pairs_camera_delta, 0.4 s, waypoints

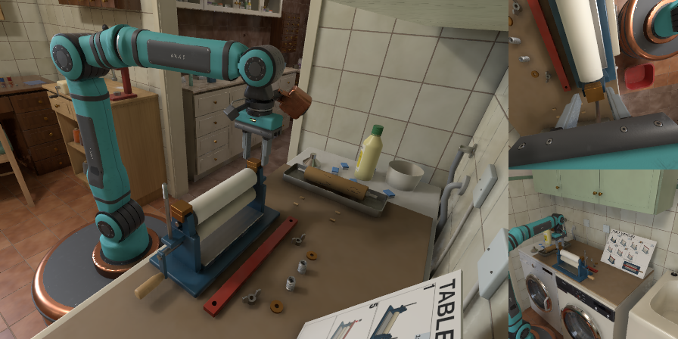R 4 -33 694, -6 87 49, -82 -33 48, 47. Base. Camera 510, 7 -87 -49

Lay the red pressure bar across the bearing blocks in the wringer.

position x=+46 y=+31 z=-64 | base forward=+0 left=+0 turn_left=+0.0
